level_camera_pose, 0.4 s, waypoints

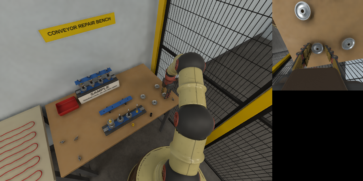R 260 912 674, 0 100 0, -39 0 92, 53. Base. Camera 938, 0 79 62, 100 0 0
R565728418500600500461500592053 B500500500

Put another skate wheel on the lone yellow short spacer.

R565728418499600499460500592037 B501500500
